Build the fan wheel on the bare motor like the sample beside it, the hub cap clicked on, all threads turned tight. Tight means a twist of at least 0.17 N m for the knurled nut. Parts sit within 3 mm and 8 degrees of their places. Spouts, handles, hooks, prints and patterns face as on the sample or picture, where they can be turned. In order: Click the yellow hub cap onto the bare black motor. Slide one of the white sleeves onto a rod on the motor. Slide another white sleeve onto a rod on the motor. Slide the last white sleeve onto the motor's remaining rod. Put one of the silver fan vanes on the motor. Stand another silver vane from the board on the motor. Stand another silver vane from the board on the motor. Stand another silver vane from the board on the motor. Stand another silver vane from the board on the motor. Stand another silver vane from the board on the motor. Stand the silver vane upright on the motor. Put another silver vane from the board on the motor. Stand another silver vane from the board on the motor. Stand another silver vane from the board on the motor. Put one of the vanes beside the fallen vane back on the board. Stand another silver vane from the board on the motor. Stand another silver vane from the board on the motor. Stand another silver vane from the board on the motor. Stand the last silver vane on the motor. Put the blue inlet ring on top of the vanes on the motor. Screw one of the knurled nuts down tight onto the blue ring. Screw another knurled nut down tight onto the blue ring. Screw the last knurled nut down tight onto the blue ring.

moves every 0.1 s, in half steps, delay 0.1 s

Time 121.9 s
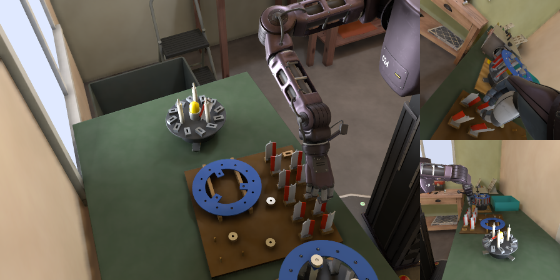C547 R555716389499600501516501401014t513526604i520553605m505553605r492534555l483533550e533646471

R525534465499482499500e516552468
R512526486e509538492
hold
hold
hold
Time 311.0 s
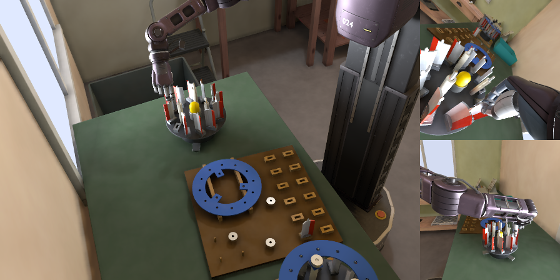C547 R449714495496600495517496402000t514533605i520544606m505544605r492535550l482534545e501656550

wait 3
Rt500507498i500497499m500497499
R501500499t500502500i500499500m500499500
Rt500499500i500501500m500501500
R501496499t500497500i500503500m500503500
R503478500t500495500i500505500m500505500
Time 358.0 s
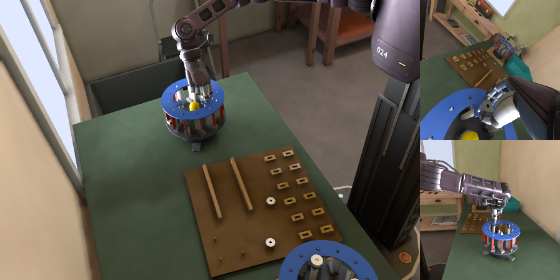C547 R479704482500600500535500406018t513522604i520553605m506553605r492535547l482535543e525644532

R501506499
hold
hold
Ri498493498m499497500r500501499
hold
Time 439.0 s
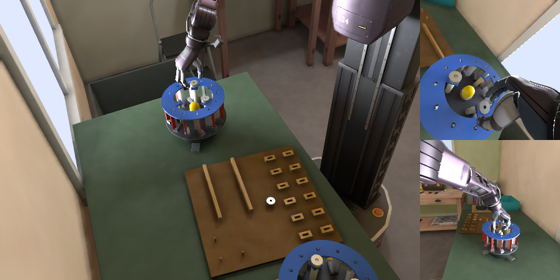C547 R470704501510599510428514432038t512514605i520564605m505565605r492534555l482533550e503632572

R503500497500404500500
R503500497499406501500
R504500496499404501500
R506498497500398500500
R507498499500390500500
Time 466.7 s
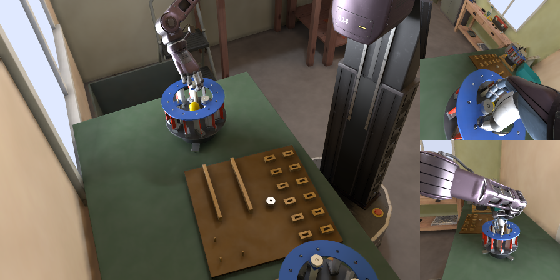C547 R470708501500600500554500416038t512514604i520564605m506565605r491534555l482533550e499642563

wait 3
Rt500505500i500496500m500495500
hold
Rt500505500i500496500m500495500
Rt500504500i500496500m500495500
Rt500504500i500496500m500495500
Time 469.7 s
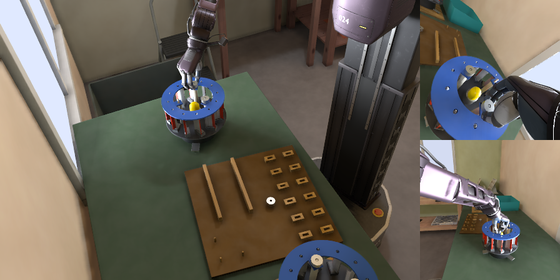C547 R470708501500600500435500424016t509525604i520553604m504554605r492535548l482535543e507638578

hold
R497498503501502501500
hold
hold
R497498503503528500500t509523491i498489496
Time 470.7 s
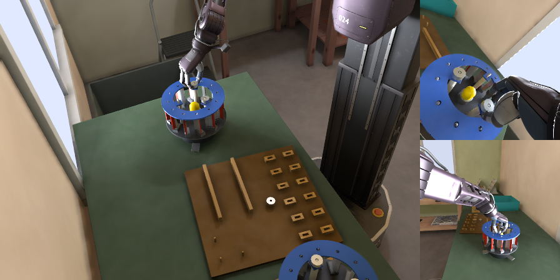C547 R470708501500600499418500443015t509526604i521553604m504553605r492536547l481535543e506639576

hold
R497498506500530500500
R497498506500552500500t511523491i496488496
R497498506503542500500
R497498506503520500500
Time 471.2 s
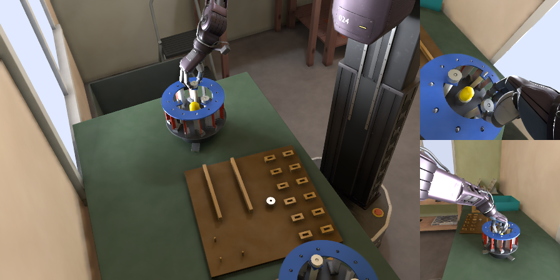C547 R470708501500600499408500461015t509525604i521553605m504553605r492536547l481535543e504640574

hold
hold
Rt511524490m501490495
Rt508524490i498486495m501493497
hold
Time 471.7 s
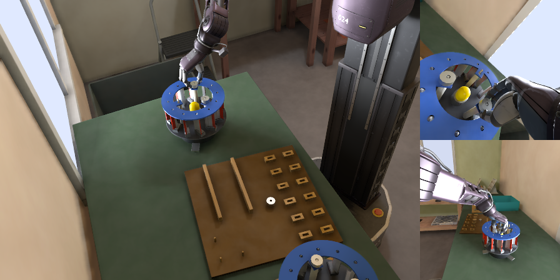C547 R470708502500600499406500465014t514525604i519554605m505549604r492536547l481535543e504640573

hold
R501498499500516500500
R501498499500530500500
R501498499500524500500e490496484
hold
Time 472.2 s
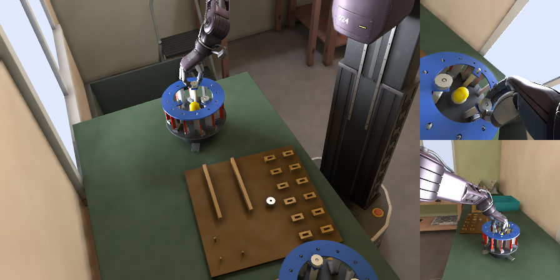C547 R470708502500600499402500478015t512525604i519554605m505550604r492536547l481535543e503640571

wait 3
Rt504512497i499493498m500496499
Rt500501500i500499500m500499500
R501496499t500498500i500502500m500502500
R501492499t501497500i500504500m500504500
R504476499t501491500i500511500m500512500r500500501l500500501
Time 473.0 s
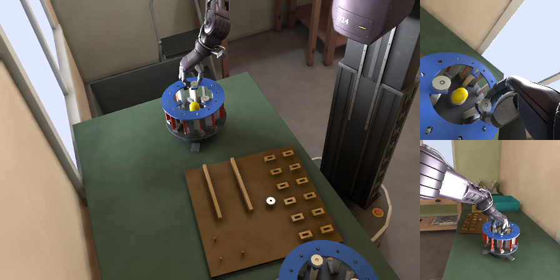C547 R469707502500600499402500479020t511522604i519556605m506552605r492536547l481535543e503640571

R506462494t502486499i500512500m500515500r500497503l501498504
R516458473501496501500t501490500i500508500r500498505l500499503
R531464448500490500500t500496500r500499503l501498504
R544480422501484499500r500500502l500499503
R551494406501480499500i501500500r500500502l501499502
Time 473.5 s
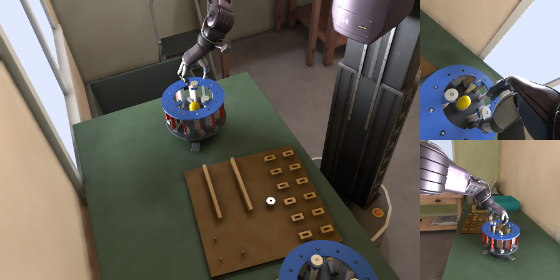C547 R475699493500600500404500473044t512511604i519567605m506567605r492534551l482533548e500638566

R554506401500480500500l500500501
R556514402500480500500r500500502l500500502e474506415
R556522405500480500500e478502408
R554528406500480500500r500500502e484500402
R553534408499482501500e491512406
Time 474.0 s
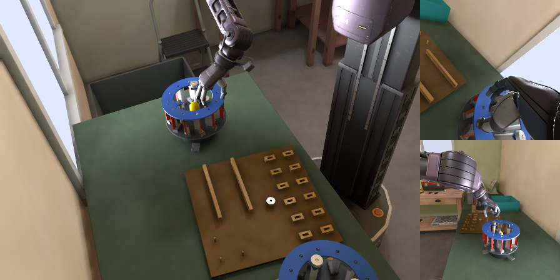C547 R489703468500600500410500456044t512511604i520567605m506567605r492534554l482533550e494640542

R553538408499482501500e498520408
R553540408500482500500
R551540409500482500500
R553540408500480500500
R554538409500480500500e524528413
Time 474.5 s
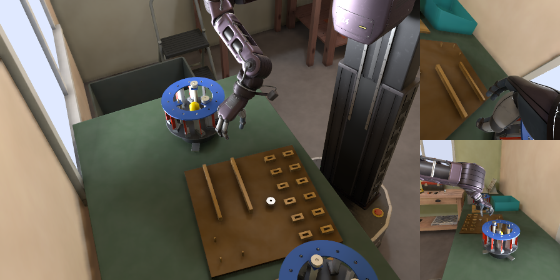C547 R502714444500600501419500442044t512511604i520567605m506567605r492534555l482533550e496647517

R554538409497482500500e530528416
R551538409497482500500e536530419
R551540412500482500500e541528422
R553540411500480500500e550538425
R550546413499482501500
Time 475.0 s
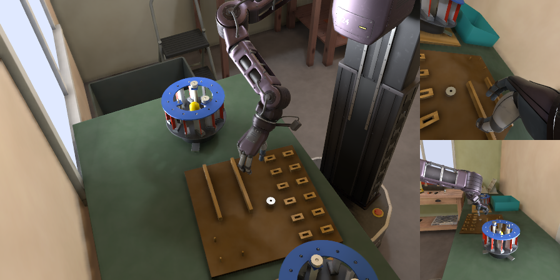C547 R516724421500600501430501429044t512511604i520567605m506567605r492534555l482533550e507655496

R546550420499484501500
R534552446499488501500
R519548471
R506530492
hold
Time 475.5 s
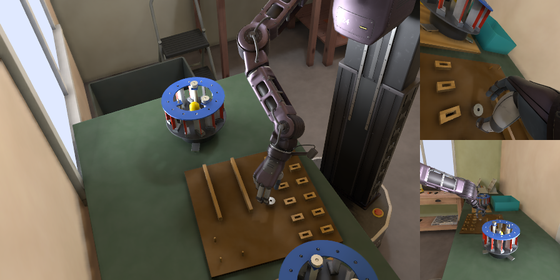C547 R523736409500600500436500423044t512511604i520567605m506567605r492534555l482533550e518664486

R501500501
hold
hold
R503516500500498500500t500505500i500495500m500496500
R504532499
R504536499t500505500i500495500m500496501
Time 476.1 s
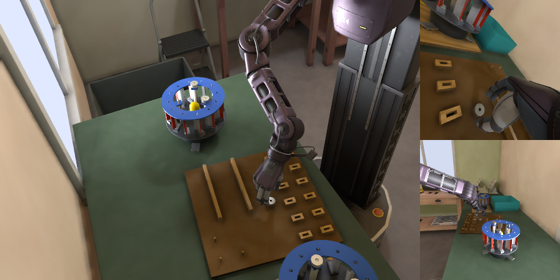C547 R523739409500600500437500423039t512513604i520565605m506565605r492534555l482533550e520666486

R503530500t500504500i500495500m500496501
R501518501t500504500i500495500m500495500
Rt500504500i500495500m500494500
Rt500504500i500495500m500494500
Rt500504500i500494500m500495500
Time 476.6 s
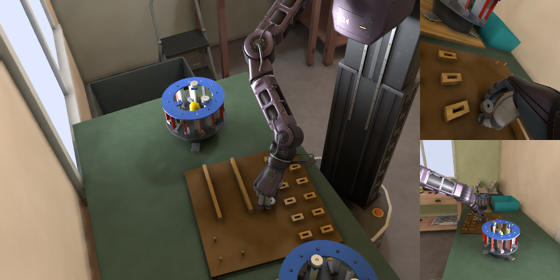C547 R523744409500600500437500423026t512519605i520557605m506558605r492534555l482533550e522669485

Rt500504500i500494500m500494500
Rt500502500i500494500m500494500
Ri499498499m500499499
Rt501508498i499497498m499498498l501500499
Rt502514496i499496498m499496497r500500498l501500498
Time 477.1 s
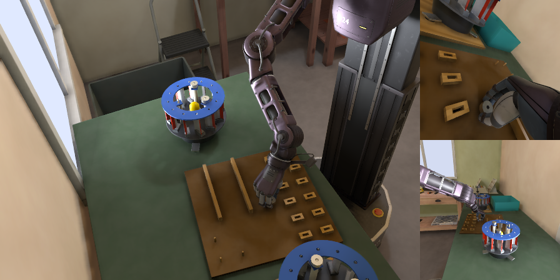C547 R523744409500600500437500423020t512520605i520552606m506553606r492534555l482533550e522669485

Rt502516496i499494498m500494498
R503500500t501514496i499493498r500500497l500500498
R503496500500498500500i498492498m500494498l500500498
R503480500500494500500r500500498e487482501
R500464500500486500500r500500498l501500498e476470504
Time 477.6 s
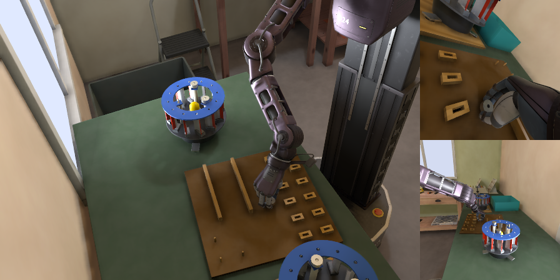C547 R523743409500600500437500422017t513523604i520553605m505553605r492534552l482533547e521668486

R501462501500476500500e472468508
R501468501500468500500r500500498l500500498
R503472500500464500500
R503474500500462500500r500501498l500500498
R503476500500462500500
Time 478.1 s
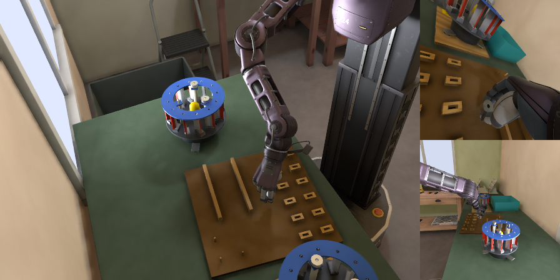C547 R523735408500600500459500409017t513523604i520553606m505553605r492534549l482533545e514660488

R503478500500464500500
R503480500500472500500
R501486501500478500500r499501499l500501500
R500492500
hold
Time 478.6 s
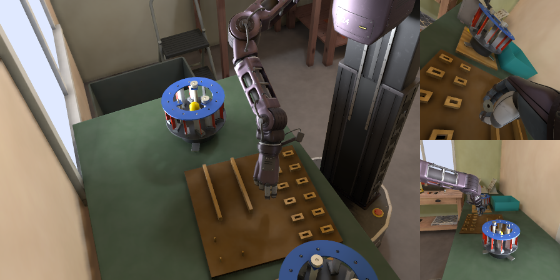C547 R523730409500600500484500401017t513523604i520553606m505553605r492535548l482534543e511655489

R503498500
hold
Rt500513496r500501499l500501499
hold
hold
hold
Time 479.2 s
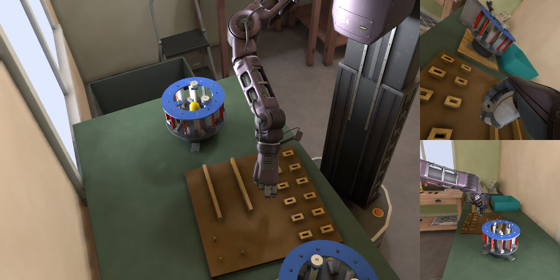C547 R523730408500600500484500401017t512523604i520552606m505553605r491536547l482535543e511655489

R503500503
hold
hold
hold
B500500505
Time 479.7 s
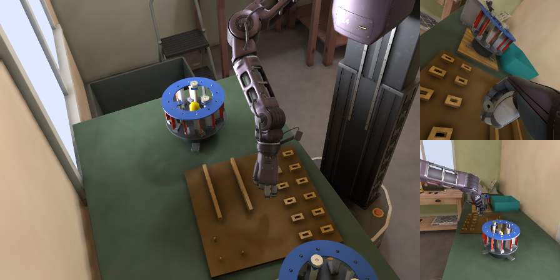C547 R523730409500600500484500401017t512523604i520552606m505553605r491536547l482535542e511655490

B501500519
B501500537
B501500549
B501501549
B501501538
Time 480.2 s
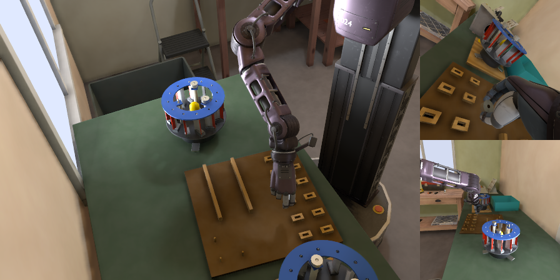C547 R538731398500600500497500400017t512523604i520552606m505553605r491536547l482535542e515655476

R503498500 B501500519
hold
hold
hold
hold
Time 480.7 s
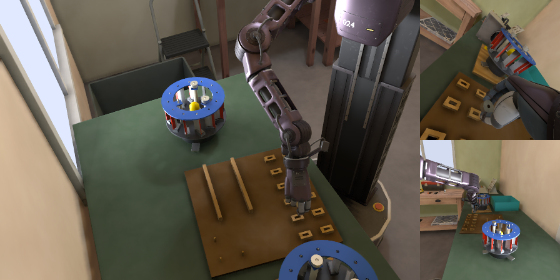C547 R541730395500600500500500400017t512523604i520552606m505553605r491536547l482535542e517655473

hold
R487486518500498500500
R468474539500496500500
R446466560500494500500
R436466572500492500500
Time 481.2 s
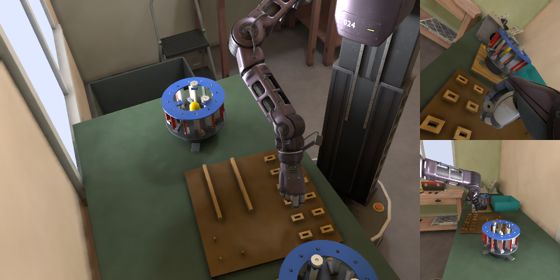C547 R535726402500600500503500400017t512523604i520552606m505553605r491536547l482535542e509651480

R430466578500490500500e440452574
R430468581500490500500e447450575
R429468582501490499500t502513497m500493497e455446577
R430470581501490499500e463446574
R429468579501492501500e469452580
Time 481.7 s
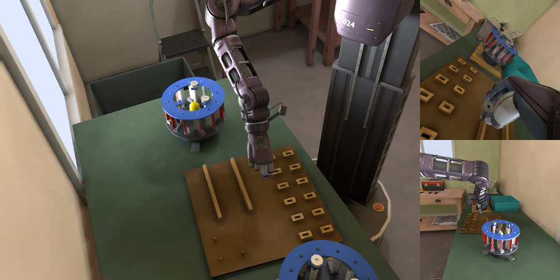C547 R516718422500600499512499401018t512522604i520552606m505553605r491536547l482535542e496639499

R429468579501492501500e474470586
R428468581500490500500e478480593
R430470581500490500500e484488593
R430470581501490501500
R430468581503490500500
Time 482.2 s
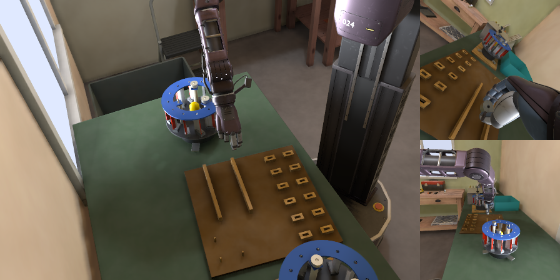C547 R496710443500600499519499402018t512522604i520552606m505553605r491536547l482535542e490634523

R430468578501490499500
R429468579500490500500
R429468579500490500500
R430470578501490501500e509496553
R430470578501490501500
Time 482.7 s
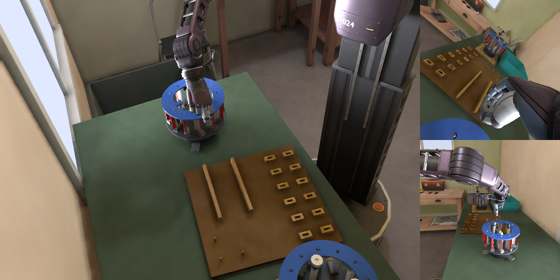C547 R477702463500600500527500404018t512522604i520552606m505553605r491536547l482535542e492636542

R429470579501490501500
R429476579500492500500
R432486576500492500500
R451508556501494501500
R473526529501496501500
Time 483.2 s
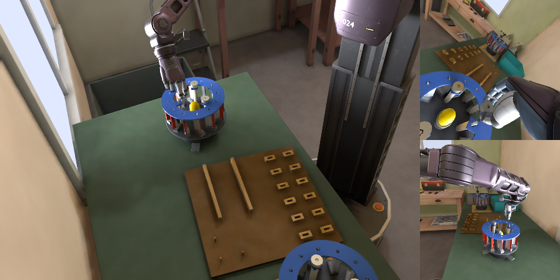C547 R459698482500600499534499406018t512522604i520552606m505553605r491536547l482535542e493637548

R493524510
hold
hold
R503498500
hold
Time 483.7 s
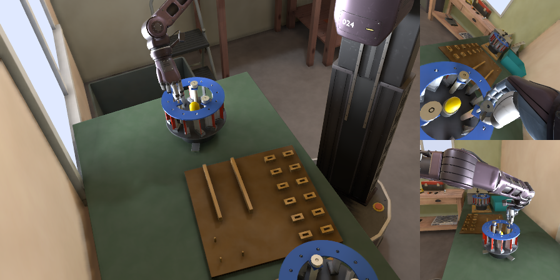C547 R458702484500600500535500406018t512522604i520552606m505553605r491536547l482535542e493638548

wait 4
R503496497
hold
hold
hold
R506502500
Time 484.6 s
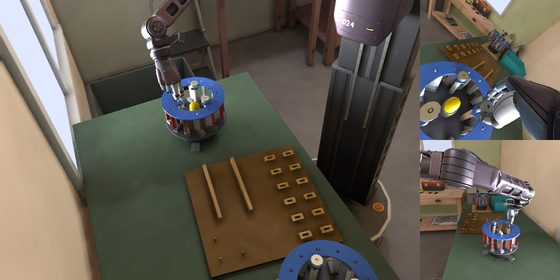C547 R458701483500600500535500406018t512522604i520552606m505553605r491536547l482535542e493638547

R507504499
R506506500
R504504499
R503504497
R502504496
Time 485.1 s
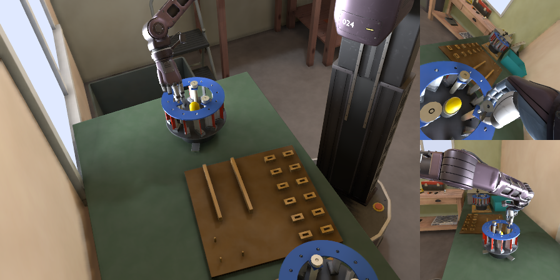C547 R458703483500600500535500406018t512522604i520552606m505553605r491536547l482535542e493639547

R502504496
R502504496
R501504499
R503506500m500495498
R503506500
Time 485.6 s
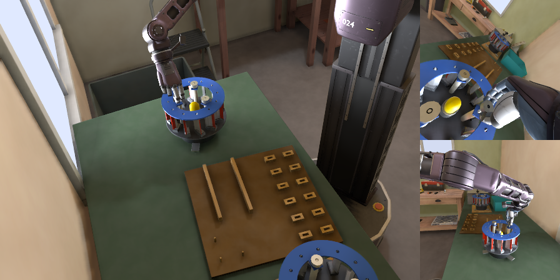C547 R458704483500600500535500406018t512522604i520552605m505553605r491536547l482535542e493639546

hold
hold
hold
hold
R501504499
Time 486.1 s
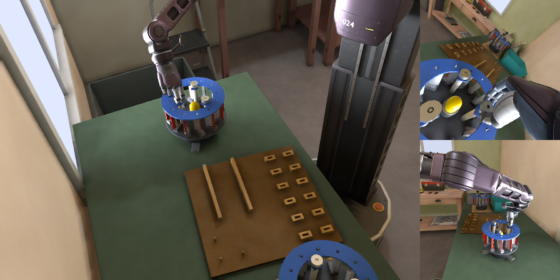C547 R458705483500600500535500406018t512522604i520552605m505553605r491536547l482535542e493640546

R501510499
R503510500
R504508499
hold
R503500497500504500500
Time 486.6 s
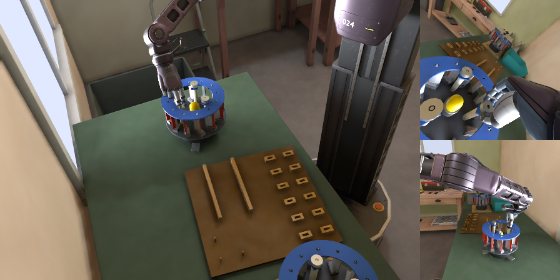C547 R458707483500600500535500406018t512522604i520552605m505552605r491536547l482535542e493640546

R501500499500528500500e502488517
R501500499500554500500
R501500499500568500500
R500502500501572501500
R500502500500572500500
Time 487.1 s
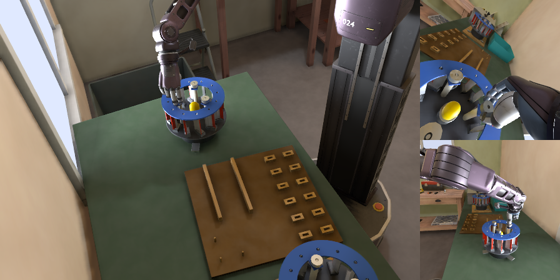C547 R458707483500600501491501400018t511522604i520552605m505552605r491536547l482535542e495637554

R501500499501570499500
R501500499504568496500
R501500499507570496500
R501500499507574496500
R500500500506588494500
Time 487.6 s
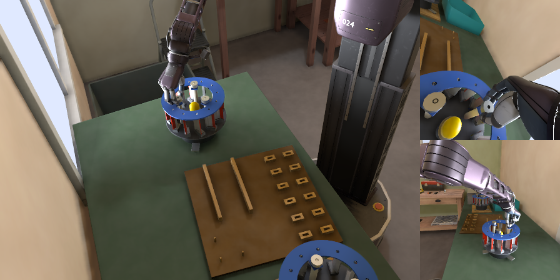C547 R458707483503600504435505424018t510522604i520552605m505553605r491536547l482535542e496635556

R500500500506604492500
R499500501506614489500
R500500503505618487500
R503500503503620492500t505514496
R506502503502620496500e482492423
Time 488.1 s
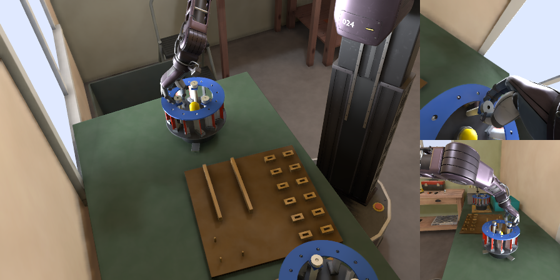C547 R457707483514599497402514512018t510522604i520552605m505553605r491536547l482535542e492636543

R507502502501620499500
R507500502501622499500
R507500502501622499500e499444395
R507500502501616499500e506450400
R507498499501602499500e509476420
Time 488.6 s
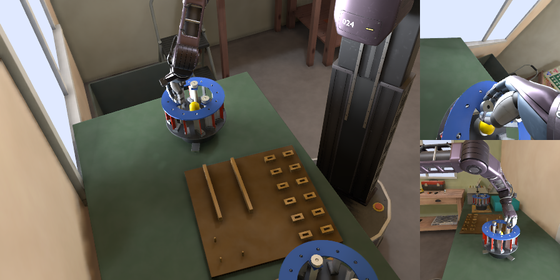C547 R458707484504599487462514592018t512522604i520552605m505552604r491536547l482535542e491626520

R506498497500580497500e508492442
R504500496499548499500
hold
R503498497
hold
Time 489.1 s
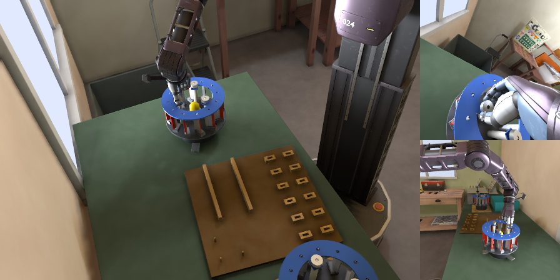C547 R458707484500599487499513599018t512522604i520552605m505553605r491536547l482535542e492625512

hold
Rt501507499i500496499m500498500
R503498497t500499500i500499500m500499500
Rt500498500i500502500m500502500
R503496497499496499500t500496500i499504500m500504500
R503494497499472499500t500491500i499512500m500511500r500500501l500500501e501484507
R503490500500442500500t501494500i500513499m500511500r500497503l500498504
R501490501500412500500i500508499r500498505l500499503
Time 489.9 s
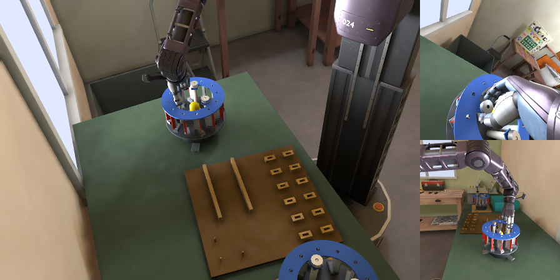C547 R458706483502599486486514598033t512515605i520561606m505561605r492536547l482535543e492622514

R500490503500394500500i500502500m500502500r500499503l501498503e494490564
R500492500500384500500i500499500r500500502l501499504e492514588
R500494497500382500500m500499500r500500502e495538602
R500494494500382500500i500499500e502546603
R500494494499382501500r500500502e511548603
